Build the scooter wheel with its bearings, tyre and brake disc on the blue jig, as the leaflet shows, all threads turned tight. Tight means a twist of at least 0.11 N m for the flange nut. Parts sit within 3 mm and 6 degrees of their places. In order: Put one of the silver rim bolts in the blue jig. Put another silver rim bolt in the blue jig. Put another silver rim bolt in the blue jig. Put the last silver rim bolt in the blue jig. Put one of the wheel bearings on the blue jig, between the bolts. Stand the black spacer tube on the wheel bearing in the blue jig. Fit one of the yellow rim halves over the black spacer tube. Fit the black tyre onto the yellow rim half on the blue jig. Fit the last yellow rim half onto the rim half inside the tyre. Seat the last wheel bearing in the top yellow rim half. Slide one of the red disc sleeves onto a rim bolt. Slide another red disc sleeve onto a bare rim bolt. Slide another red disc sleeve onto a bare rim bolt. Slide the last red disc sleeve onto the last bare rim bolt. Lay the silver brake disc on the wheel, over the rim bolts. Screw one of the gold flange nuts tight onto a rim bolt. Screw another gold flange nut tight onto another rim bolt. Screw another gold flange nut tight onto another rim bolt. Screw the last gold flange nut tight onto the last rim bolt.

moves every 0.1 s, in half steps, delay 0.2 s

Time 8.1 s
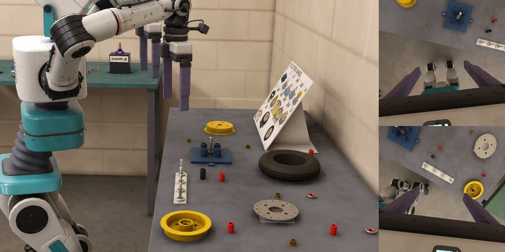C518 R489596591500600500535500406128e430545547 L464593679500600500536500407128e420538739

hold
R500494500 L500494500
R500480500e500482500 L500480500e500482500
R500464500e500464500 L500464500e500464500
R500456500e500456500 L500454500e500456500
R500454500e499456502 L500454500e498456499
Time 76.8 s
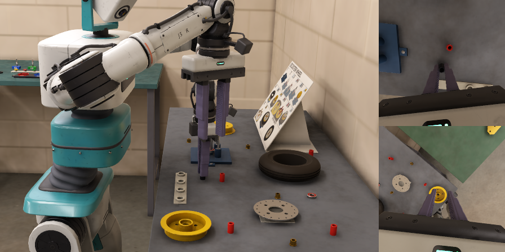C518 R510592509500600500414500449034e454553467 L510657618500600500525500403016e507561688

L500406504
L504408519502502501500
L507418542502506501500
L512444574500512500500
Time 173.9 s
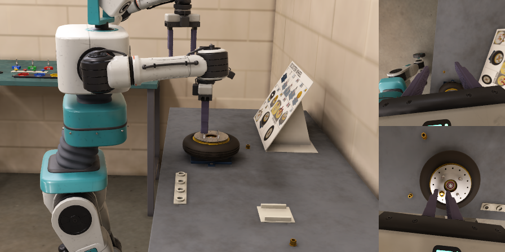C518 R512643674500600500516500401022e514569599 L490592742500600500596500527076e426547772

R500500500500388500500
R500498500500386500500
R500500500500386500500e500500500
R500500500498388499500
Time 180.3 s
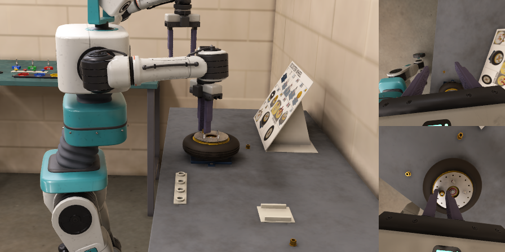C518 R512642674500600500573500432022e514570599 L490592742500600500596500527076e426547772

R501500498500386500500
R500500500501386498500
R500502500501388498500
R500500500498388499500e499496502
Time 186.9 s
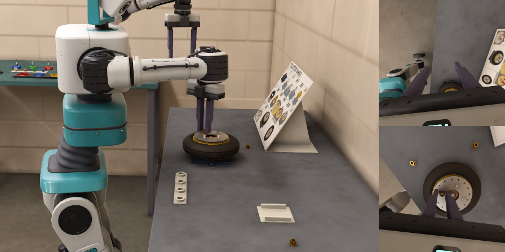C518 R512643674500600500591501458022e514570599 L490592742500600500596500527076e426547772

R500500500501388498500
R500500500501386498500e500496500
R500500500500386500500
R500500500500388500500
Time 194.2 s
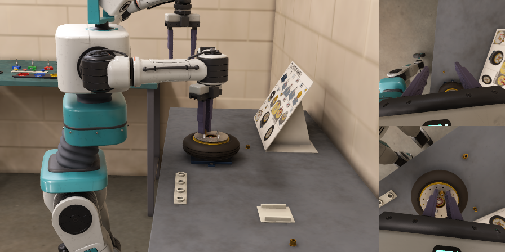C518 R512643674499600500545500589022e514572599 L490591742500600500596500527076e426546772

R500500500500386500500
R500500500500386500500
R500500500500388500500e500500500
R500500500500396500478
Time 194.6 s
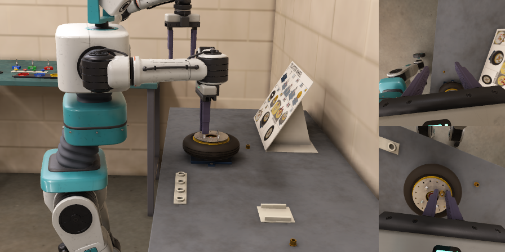C518 R512643674500600500461500592022e514572599 L490592742500600500596500527076e426547772

R500500500500434500500
hold
hold
R500500500500500500500
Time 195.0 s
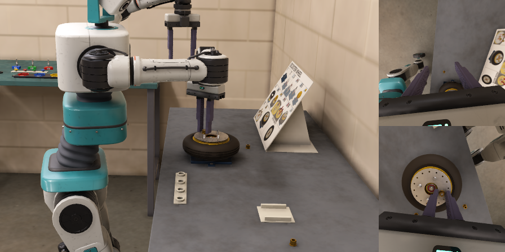C518 R512643674500600500415500553022e514572599 L490592742500600500596500527076e426546772

hold
hold
hold
R500500500500548500500
R500502500500594500500e500494500 Le498500499
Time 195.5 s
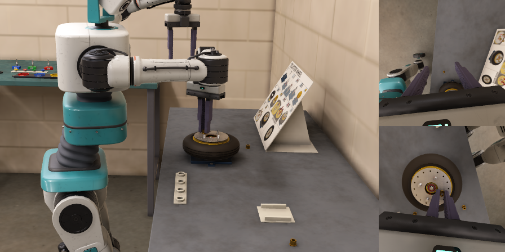C518 R512643674500600500415500552012e514572599 L490592742500600500596500527076e426546772

R500502500500608500500
R500502500500610500500
R500502500500610500500
R500502500500610500500e500498500
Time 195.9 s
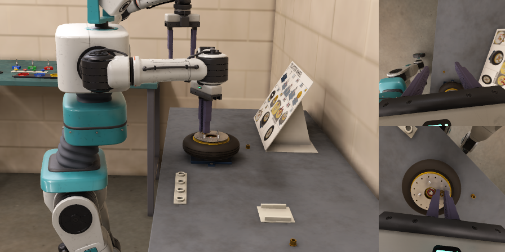C518 R512643674500600500466500594012e514572599 L490592742500600500596500527076e425546772

R500502500500610500500
R500502500500610500500e500494500 Le498500499
R500502500500610500500 Le503508499
R500502500500610500500
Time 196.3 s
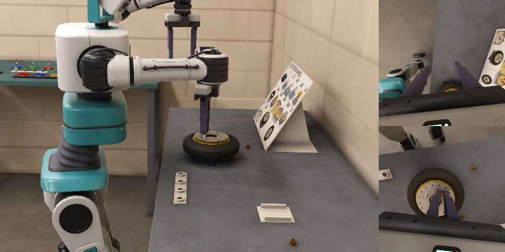C518 R512643674500600500548500588012e514571599 L490592742500600500596500527076e425546772

R500502500500610500500
R500502500500610500500e500496504
R500502500500612500500
R500502500500612500500
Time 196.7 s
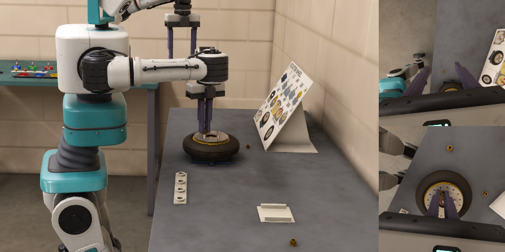C518 R512643674500600500598500522012e514571599 L490592742500600500596500527076e426547772

R500502500500610500500e500500500
R500502500502610501500
R500502500502610501500e500496500
R500502500500610500500
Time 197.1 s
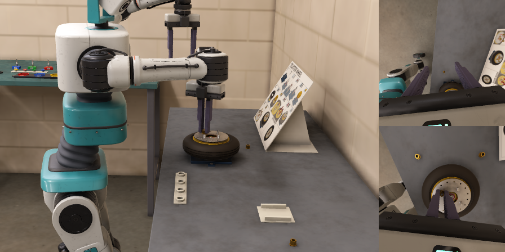C518 R512643674500600500581500441012e514571598 L490591742500600500596500527076e426546772

R500502500499610502500
R500502500500610500500e499494502
R500502500500610500500
R500502500500610500500
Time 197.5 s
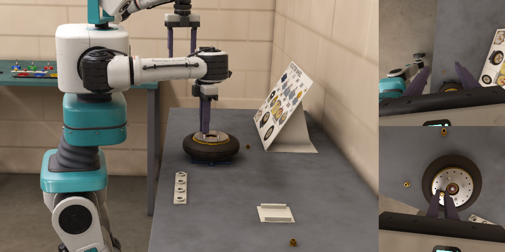C518 R512643674500600500509500400012e514570599 L490592742500600500596500527076e426547772

R500502500500610500500
R500502500500604500500e500496500
R500502500500566500500
hold
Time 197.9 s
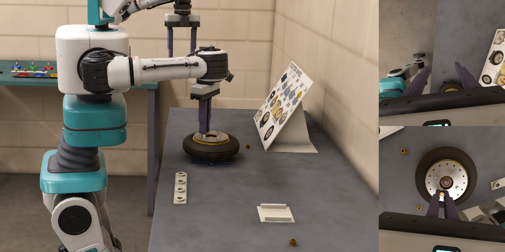C518 R512643674500600500433500426012e514569599 L490591742500600500596500527076e426547772

hold
hold
R500502500500502500510
R500502500502502501509
hold
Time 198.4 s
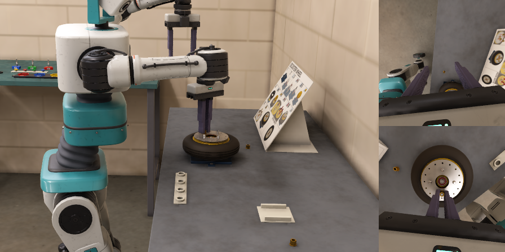C518 R512643674500600500420500440013e514569599 L490592742500600500596500527076e426547772

hold
hold
hold
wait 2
R500498500498454499500
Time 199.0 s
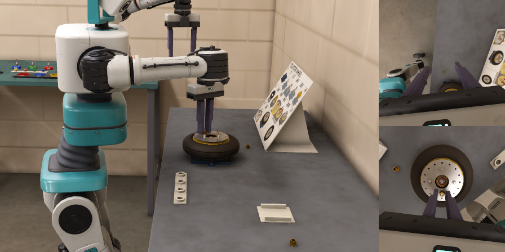C518 R512644674500600500419500441022e514569599 L490592742500600500596500527076e426547772

R500498500498408499500
R500500500500392500500e500500500
R500500500500390500500
R500498500500392500500
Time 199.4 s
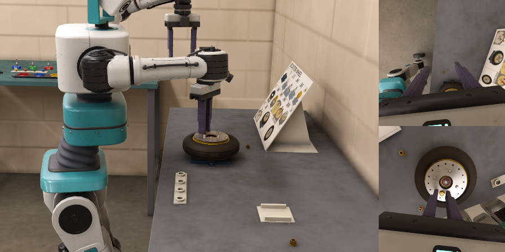C518 R512643674500600500463500407022e514570599 L490592742500600500596500527076e426547772

R500500500500392500500e500500500
R500500500500392500500
R500498500500392500500
R500500500500392500500
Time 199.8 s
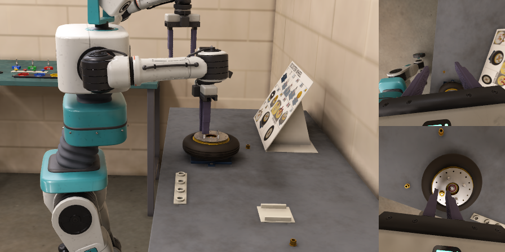C518 R512643674500600500544500410022e514570599 L490592742500600500596500527076e426547772

R501500498500398500478e500496500
R500500500500438500500
R500500500498480499500
hold
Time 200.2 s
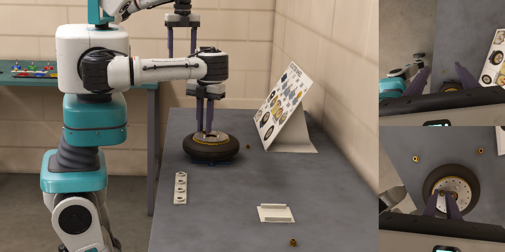C518 R512643674500600500591500459022e514570598 L490592742500600500596500527076e426547772

R502500501500500500500
hold
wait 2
R500500500500548500500
R500500500500590500500
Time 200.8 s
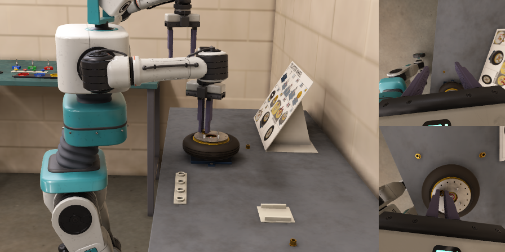C518 R512643674500600500592500460013e514570599 L490592742500600500596500527076e426547772

R500500500500566500500
hold
R500500500500504500500
hold
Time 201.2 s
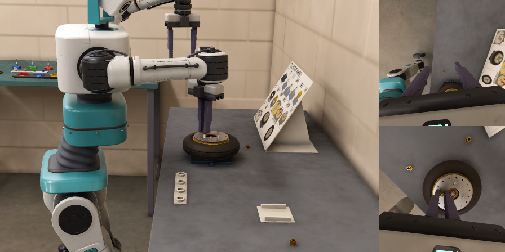C518 R512643674500600500567500425014e514571599 L490592742500600500596500527076e426547772

R500500500500500500510
hold
hold
hold
hold
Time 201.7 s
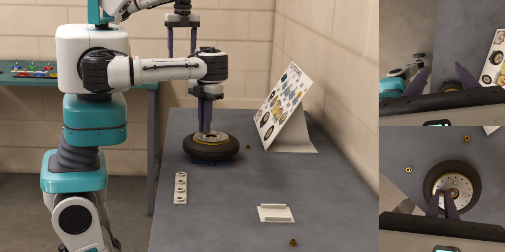C518 R512643674500600500566500425023e514571599 L490592742500600500596500527076e426547772

hold
R500464493 L506526480500480500460
R503432481 L511554457500456500500
R508426446e505456444 L514574440500440500500
R512436410 L516586430500430500500
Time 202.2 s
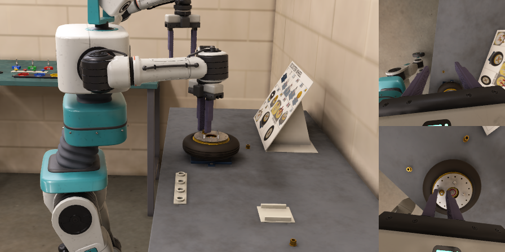C518 R512638673500600500566500425024e514567597 L491596739500600500593500538076e428547772

R513444393 L517590424500424500500
R512452387 L517592424499422497500e551490480
R513452385 L518592426499424497500
R514452384 L517592428498426499500
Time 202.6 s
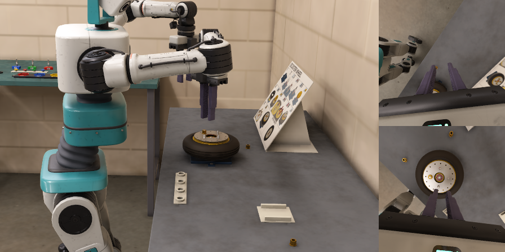C518 R515624653501600501566500425024e514560574 L495615723499600501560500580036e438546769

R514452384 L514594436498436499500
R513452385e460486402 L512596451499448497500
R512452387e453484406 L508596469499468497500
R513452385 L505592484498484499500
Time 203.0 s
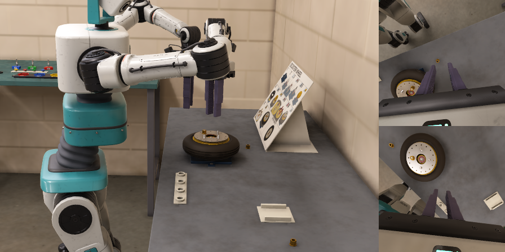C518 R518613627500600501566500425024e507558551 L498636709499600501512499599036e453548762

R515452386 L503580495
R516452385 L503564499e517524496
R513452385e439490436 L502536501
R513454390e443492445
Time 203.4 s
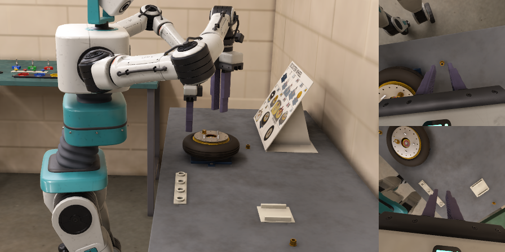C518 R522602602500600501566500425024e495558532 L499655705499600500500500600036e460555759

R511460408e456498461
R509472433e467492474
R506486464e481490488
hold
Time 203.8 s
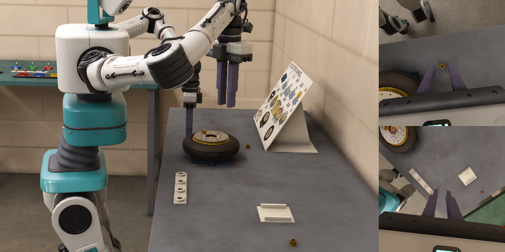C518 R524593580500600501566501425024e485556523 L499658705500600500500500600036e460556759

L500500500
hold
L500504500500504500500
L500520500500520500500
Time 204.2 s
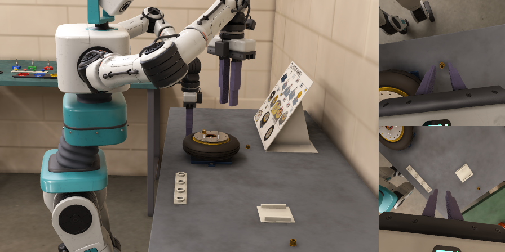C518 R524592578500600500566500425024e484555523 L499658705500600500500500600036e460556759

L501534503500536500464e502538508
L501526503500526500500e499536509
hold
hold
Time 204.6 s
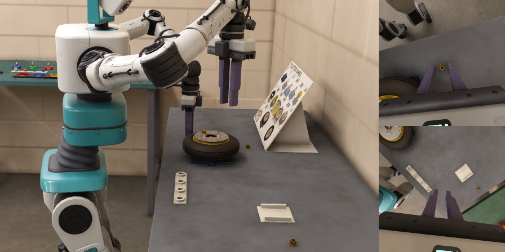C518 R525592578500600500566500425024e484556523 L499663706499600500517500598036e461561760

hold
hold
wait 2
L500464500
L501426498
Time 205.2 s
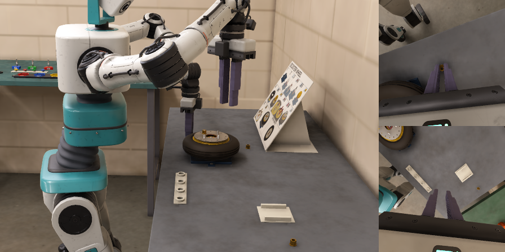C518 R525592578500600500566500425024e484556523 L499663706500600500518500598012e461561760

L499406497
L500402496500496500500
L512406477500474500500e498450485
L525420457499450502500e523450463
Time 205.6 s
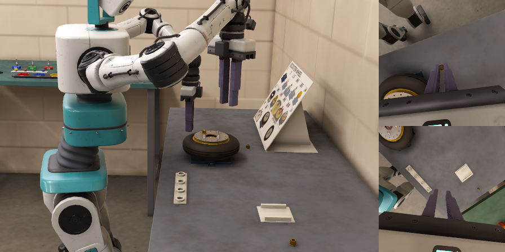C518 R524592578500600500566500425024e484556523 L499646705501600500518500598012e455553762

R501500498 L536450435501428503500e547460444
L543480423500410500500e560474431
L548494417500404500500e560478424
L548500417498402499500e556482419
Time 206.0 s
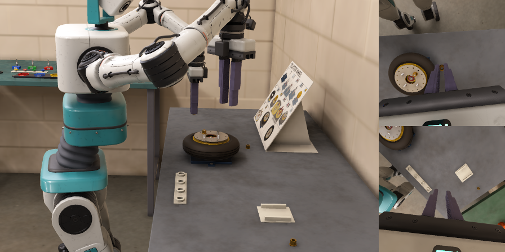C518 R524592578500600500566500425024e484555523 L505632694499600501474499597012e464544750

L548502417499402497500
L547502418499404497500
L546502420498404499500
L542508425498410499500
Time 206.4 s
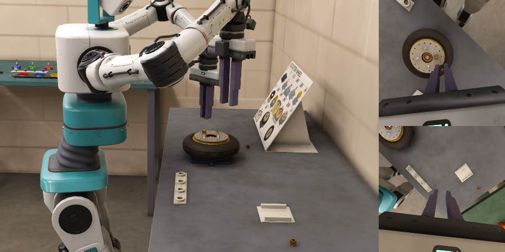C518 R525592578500600500566500425024e484555523 L516632676500600501415499553012e476541731

L530528448501438498500
L514542474501468498500
L506530490498488499500
hold
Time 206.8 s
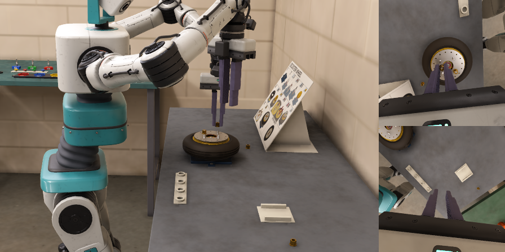C518 R525592577500600500566500425024e484555523 L524636662499600501400499499012e482543718

hold
hold
L499508502
L499516502
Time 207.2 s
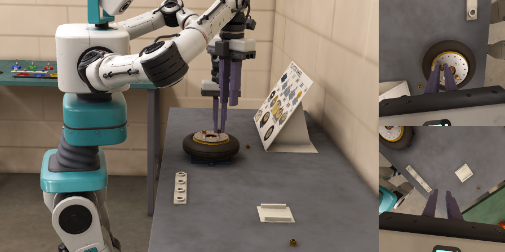C518 R525592578500600500566500425024e484555523 L524639661500600500400500496012e482544718

L500518500
L500516500
L500510500
hold
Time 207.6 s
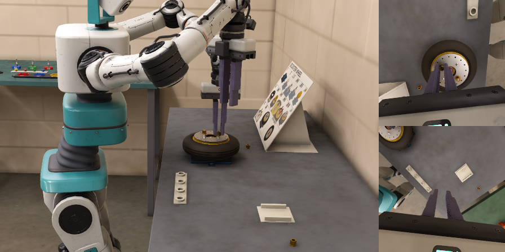C518 R525592578500600500566500425024e484555523 L524642662500600500400500496012e483546717

hold
L499502502500548500500
L499502502500596500500
L500502500500612500500
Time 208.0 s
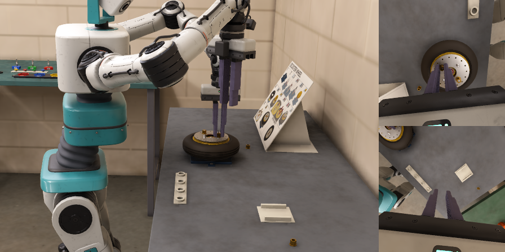C518 R524592578500600500566500425024e484555523 L524642661500600500401500511012e483547718

L500502500500614500500
L500502500500614500500e503516507
L500502500500614500500
L500502500500614500500
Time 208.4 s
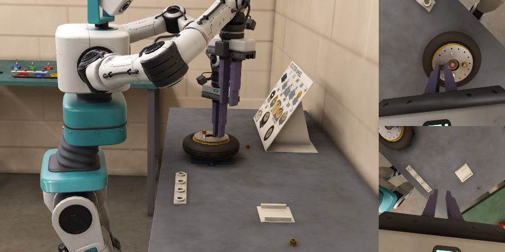C518 R524592578500600500566500425024e484555523 L524642662500600500444500583012e484551720

L500502500500612500500
L500502500500612500500
L500502500500614500500
L500502500499614502500
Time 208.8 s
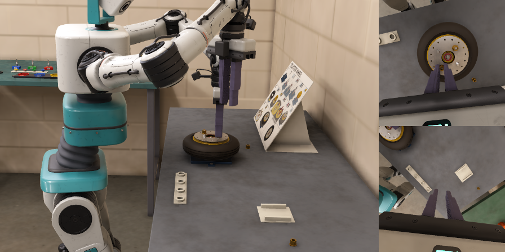C518 R524592578500600500566500425024e484555523 L524642662500600501527499596012e485555722

L500502500499614502500e501512506
L500504500500614500500
L498504499500614500500
L500502500499612502500
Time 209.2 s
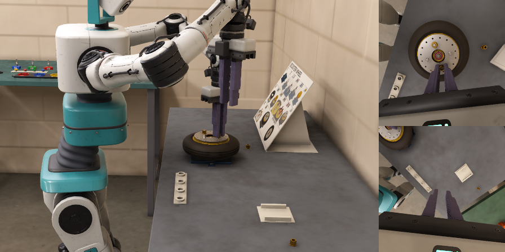C518 R524592578500600500566500425024e484555523 L524642662500600500592499540012e485558723

L500504500499612502500
L498504499500614500500
L498504499500614500500
L498504499501614503500e501506498
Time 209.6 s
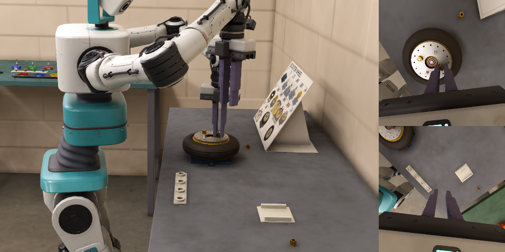C518 R524592578500600500566500425024e484555523 L524642662501600500590499456012e485561725

L498504499501612503500
L498504499500612500500
L498504499500614500500
L498504499502614501500
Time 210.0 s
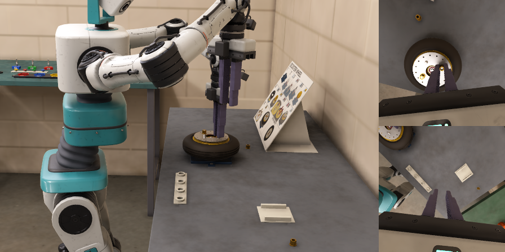C518 R524592578500600500566500425024e484555523 L524642662501600500524500403012e485563725

L500504500501606503510
L499504502499564502500
L497504501500522500500
L500502500
